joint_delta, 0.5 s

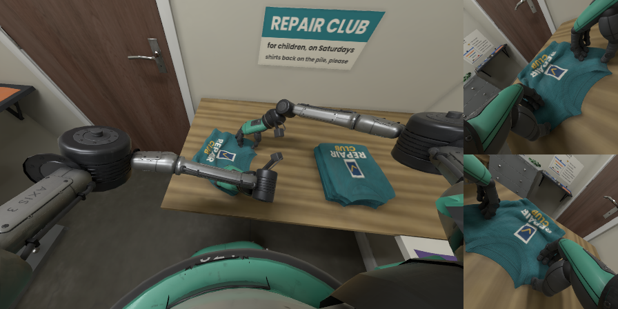R joints 72 46 -90 78 115 -44 -55, 519 -146 20, -5 8 -100, 35 94 5, 35, tips 15 21 124, 21 71 125, 4 71 125, -12 73 122, -28 75 109. L joints 75 1 -109 99 42 -107 149, 353 -58 20, 10 -3 -100, -73 -68 -5, 36, tips 15 -21 125, 21 -72 125, 4 -72 125, -13 -72 122, -27 -75 109. Torso joints 289. Base. Head -9 49. Camera 109 -11 535, 58 -10 -81, -15 -99 1

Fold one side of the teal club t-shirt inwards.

R499498498497499498501490t500506500i500495500m500495500r500493500l500492500 L499500500498501504499489t500494500i500505500m500506500r500508500l500507500 B500500500
